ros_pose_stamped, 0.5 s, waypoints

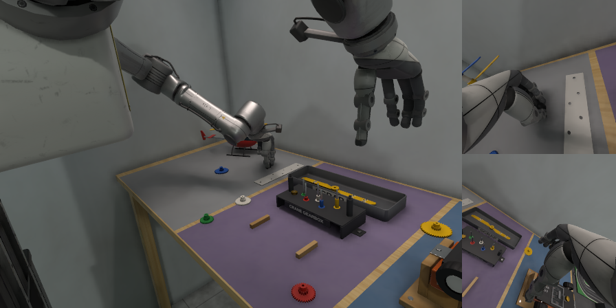R 483 -215 273, 0 0 -100, 100 0 0, 104, tips 9 -10 133, 25 112 135, 7 113 135, -11 113 131. L 654 293 16, 0 0 -100, -81 -59 0, 11, tips 16 -37 134, 26 -64 136, 7 -66 135, -11 -44 67. Base. Camera 37 -474 424, 49 80 -34, 83 -55 -12
right_pose: {position: {x: 0.4827, y: -0.2146, z: 0.2728}, orientation: {x: -0.707, y: -0.707, z: 0.001, w: 0.001}}
right_gripper: {position: 0.1037}
right_thumb: {thumb_x: 0.0088, thumb_y: -0.0100, thumb_z: 0.1331}
right_index: {index_x: 0.0249, index_y: 0.1122, index_z: 0.1349}
right_middle: {middle_x: 0.0065, middle_y: 0.1127, middle_z: 0.1353}
right_ring: {ring_x: -0.0114, ring_y: 0.1131, ring_z: 0.1313}
left_pose: {position: {x: 0.6536, y: 0.2930, z: 0.0163}, orientation: {x: -0.892, y: 0.451, z: 0.002, w: 0.000}}
left_gripper: {position: 0.0112}
left_thumb: {thumb_x: 0.0164, thumb_y: -0.0375, thumb_z: 0.1338}
left_index: {index_x: 0.0256, index_y: -0.0640, index_z: 0.1355}
left_middle: {middle_x: 0.0065, middle_y: -0.0658, middle_z: 0.1351}
left_ring: {ring_x: -0.0108, ring_y: -0.0437, ring_z: 0.0671}
base: {forward: 0.0000, left: 0.0000, turn_left: 0.000}

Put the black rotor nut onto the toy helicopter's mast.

right_pose: {position: {x: 0.4825, y: -0.2138, z: 0.2731}, orientation: {x: -0.707, y: -0.707, z: 0.001, w: 0.000}}
left_pose: {position: {x: 0.6536, y: 0.2927, z: 0.0273}, orientation: {x: -0.892, y: 0.451, z: 0.002, w: 0.000}}
left_gripper: {position: 0.0000}
left_thumb: {thumb_x: 0.0173, thumb_y: -0.0468, thumb_z: 0.1309}
left_index: {index_x: 0.0244, index_y: -0.0576, index_z: 0.1336}
left_middle: {middle_x: 0.0065, middle_y: -0.0613, middle_z: 0.1334}
left_ring: {ring_x: -0.0108, ring_y: -0.0450, ring_z: 0.0611}
base: {forward: 0.0000, left: 0.0002, turn_left: 0.000}
